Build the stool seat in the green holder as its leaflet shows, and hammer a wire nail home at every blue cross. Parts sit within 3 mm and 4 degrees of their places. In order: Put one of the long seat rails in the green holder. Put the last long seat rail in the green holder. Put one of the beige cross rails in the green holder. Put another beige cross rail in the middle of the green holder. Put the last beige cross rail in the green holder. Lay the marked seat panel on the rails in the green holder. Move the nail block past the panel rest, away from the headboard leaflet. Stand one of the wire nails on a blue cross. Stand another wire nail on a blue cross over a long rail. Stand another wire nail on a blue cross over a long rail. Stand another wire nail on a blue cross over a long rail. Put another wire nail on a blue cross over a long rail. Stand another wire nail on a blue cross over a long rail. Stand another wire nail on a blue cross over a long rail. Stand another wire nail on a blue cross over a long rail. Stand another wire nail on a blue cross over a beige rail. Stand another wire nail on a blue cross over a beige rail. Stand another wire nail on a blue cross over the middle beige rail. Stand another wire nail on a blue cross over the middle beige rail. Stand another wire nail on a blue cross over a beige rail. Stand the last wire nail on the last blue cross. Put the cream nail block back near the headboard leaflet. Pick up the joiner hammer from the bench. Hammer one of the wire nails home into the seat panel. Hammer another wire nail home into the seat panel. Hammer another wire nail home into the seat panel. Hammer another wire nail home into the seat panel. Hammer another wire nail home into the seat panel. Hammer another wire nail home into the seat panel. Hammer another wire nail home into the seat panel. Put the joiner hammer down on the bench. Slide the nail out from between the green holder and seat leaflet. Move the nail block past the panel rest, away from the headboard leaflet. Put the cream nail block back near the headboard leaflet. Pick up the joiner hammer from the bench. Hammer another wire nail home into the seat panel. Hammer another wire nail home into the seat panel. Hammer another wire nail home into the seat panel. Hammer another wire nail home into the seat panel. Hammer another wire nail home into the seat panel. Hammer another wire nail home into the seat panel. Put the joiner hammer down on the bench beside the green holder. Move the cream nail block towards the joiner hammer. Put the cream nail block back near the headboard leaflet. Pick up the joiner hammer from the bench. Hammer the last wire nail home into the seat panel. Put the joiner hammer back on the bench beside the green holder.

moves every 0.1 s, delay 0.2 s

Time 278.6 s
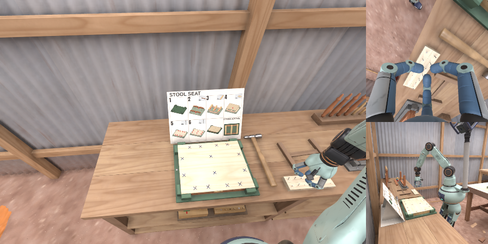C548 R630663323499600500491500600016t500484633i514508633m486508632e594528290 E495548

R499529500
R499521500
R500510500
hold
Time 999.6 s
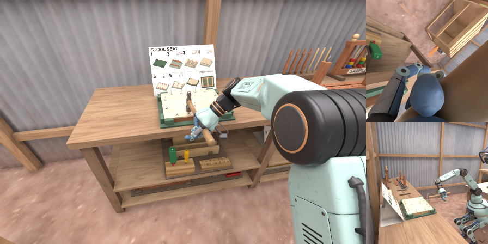C537 R501604364431569480436428474027t500499636i485490578m539478558e548535298 E490538

R503573501483500499500
R501521504494500500500
R499427498514500500500
R498484496499500500500
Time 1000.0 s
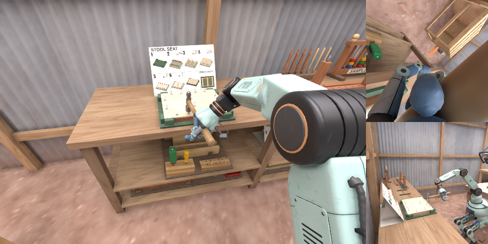C538 R501609363431568477436427476027t500499636i485490577m539477559e548534297 E490538

R503576501482500500500
R501534506491500501500
R499444501510500500500
hold
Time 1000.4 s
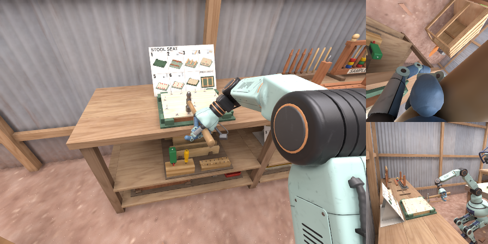C537 R501604364431570480435428474027t500499636i485489578m539478558e548535298 E490538

R500496501498500500500
R501522503494500500500
R501520501496500500500
R501513499499500500500
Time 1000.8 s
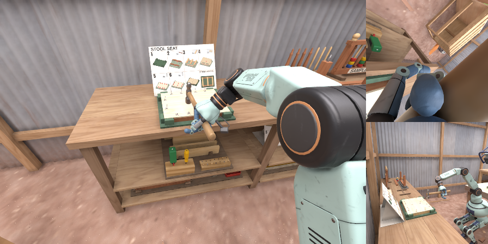C538 R501598364430570483436429472027t500499636i484490578m539478558e548530292 E490538

R501509500500500500500
R501506500501500499500
R501504500
hold
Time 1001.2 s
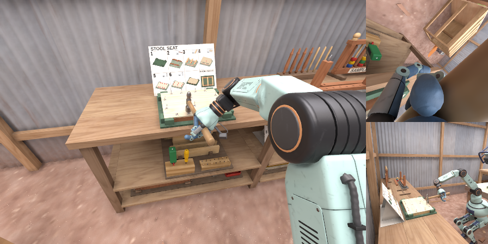C538 R501605364430568477436427477027t500499636i484489578m539478558e548534296 E490538

hold
hold
Rm441528462
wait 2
R499458497509500500500
R498434495513499501500
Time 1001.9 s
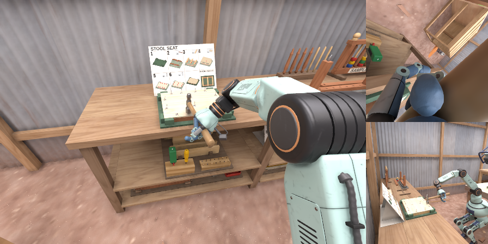C538 R501606364431568478436427476027t500499636i484490578m539478558e548534296 E490538

R501507496499500500500
R503586501484500499500
R500523503497500500500
R499430497514500500500i530524443
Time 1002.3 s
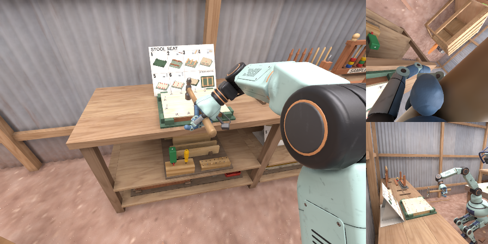C537 R501596364430569481436428473027t500499636i485490578m539478558e548530293 E490538

R498485496498499500500
R503573501483500499500
R500522504494500500500
R499429498513500500500
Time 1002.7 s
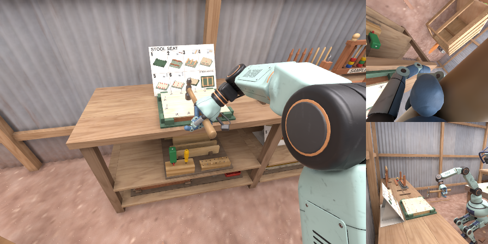C537 R501597364431570483436429471027t500499636i485490578m539478558e548529293 E490538

R498484496498500500500
R503572501482500500500
R500522504494500501500
R499429497514500500500
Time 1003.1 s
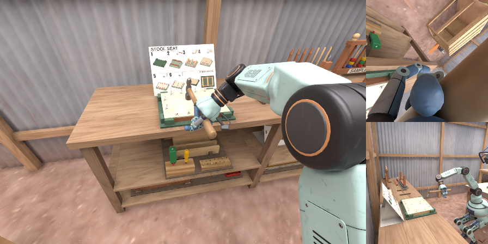C537 R501597364431570483436429471027t500499636i485490578m539478558e548529293 E490538

R498484496498499500500
R503572501482500499500
R500521504493500500500
R498428497513500500500m441529460
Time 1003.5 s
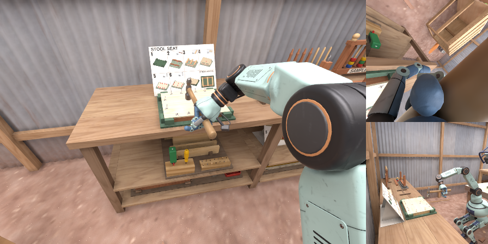C537 R501597364430570483436429470027t500499636i485490578m539478558e548529293 E490538

R498484496498500500500
R503572501483500500500
R501522504494500501500
R499428497514500500500
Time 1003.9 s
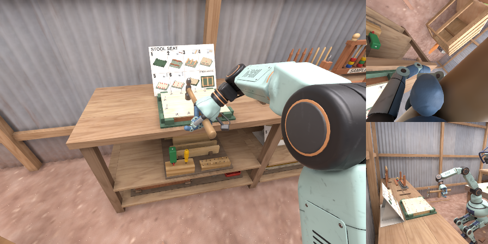C537 R501597364431570483436429471027t500499636i485489578m539478558e548529293 E490538

R498484496498500500500
R503571501482500499500
R500521504494500500500
R498429497514500500500
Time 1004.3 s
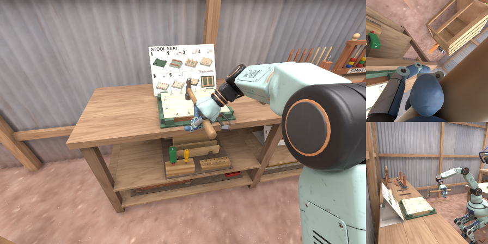C537 R501597364430570483436429471027t500499636i485489578m539478558e548529293 E490538

R498485496498500500500
R503571501483500499500
R501522504494500501500
R499428498513500500500
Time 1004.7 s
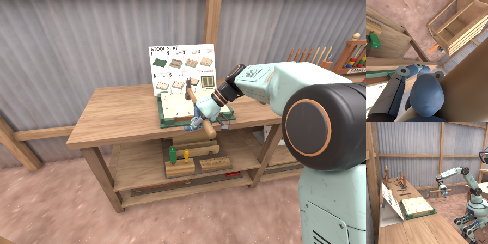C537 R501597364431570483436429471027t500499636i485489578m539478558e548529292 E490538

R498483496498499500500
R503573501482500500500
R501521504494500501500m441528462
R499429497514500500500i530524443
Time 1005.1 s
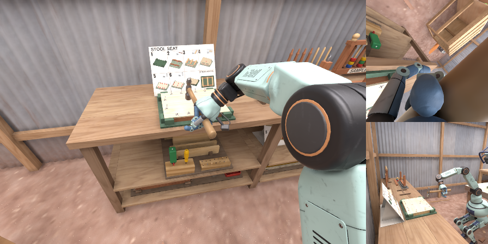C537 R501597364431570483436429471027t500499636i485489578m539478558e548529293 E490538

R498484496498500500500
R503571501482500499500
R501521504494500500500
R498428497514500500500
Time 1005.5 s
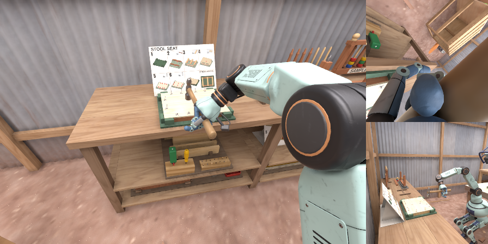C538 R501592364430570485437430468027t500499636i485489578m538478558e549529292 E490538

R498484496498499500500
R503572501482500499500
R500521504494500501500
R499427501514501500500
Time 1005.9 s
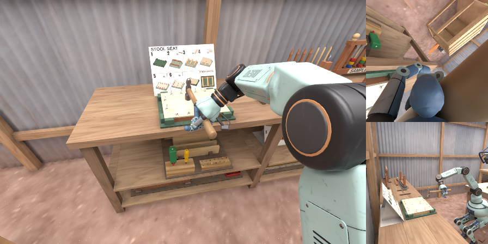C537 R501597364431570483436429470027t500499636i485489578m539478557e548529293 E490538

R501483500499501500500
R503571501483501500500
R500520504495501501500
R499428500515501500500m441529461
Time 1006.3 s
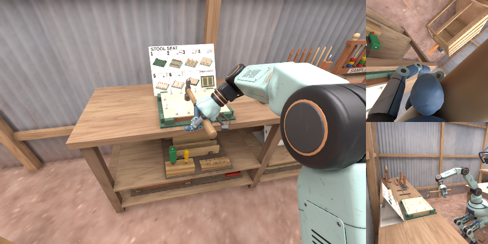C537 R501597364431570482436429471027t500499636i485490578m539478558e548530293 E490538

R501483499499501500500
R503571500483501499500
R500520504495501500500
R499427500515501500500
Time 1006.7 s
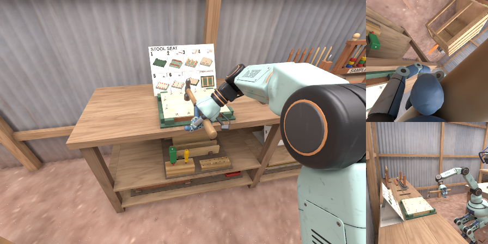C537 R501597364431570482436429471027t500499636i485490578m539478558e548530293 E490538

R501483499499502500500
R503574501483502500500
R500536505492501501500m442530461
R500444502511501500500
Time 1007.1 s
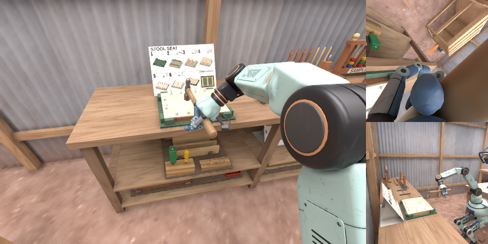C537 R501597364431570482436429471027t500499636i485490578m539478558e548530293 E490538

R500449501504501500500
R501496501498501500500i530524442
R500523503494501500500
R501521501496500500500
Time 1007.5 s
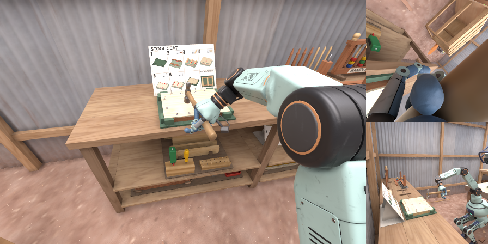C538 R501595364430570483436429470027t500499636i485489578m539478558e548529291 E490538

R501513499498500500500
R501508500
R500505500501500499500
R500504500i530523442
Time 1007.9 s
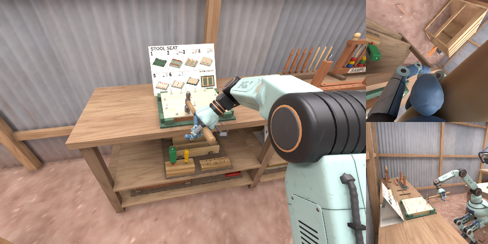C538 R501604364430568477436426477027t500499636i485489578m539478558e549534296 E490538

R500503500
hold
R500501500500500500500
hold
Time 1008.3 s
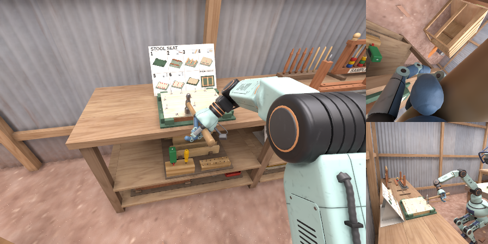C538 R501606364430568477436427477027t500499636i485490578m539478558e548534296 E490538

hold
hold
R499459499510501500500
R498435497516501499500
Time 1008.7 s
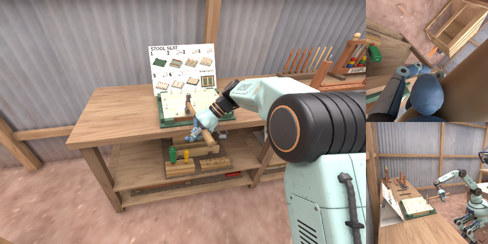C538 R501606364430568477436427477027t500499636i485490578m539478558e548534296 E490538

R501506496501501498500
R503587501484501499500m443531461
R501524505496500500500
R499428498515500500500
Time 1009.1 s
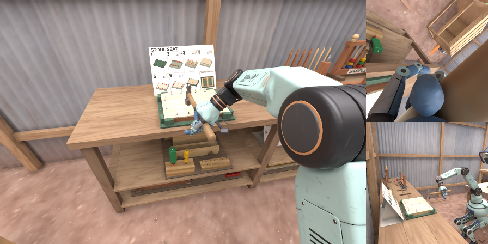C537 R501604364431570481434429475027t500499636i485490578m539478558e548528291 E490538

R498484496499500500500
R503573501483500499500
R500521505494500501500
R498427498514500501500m443530460
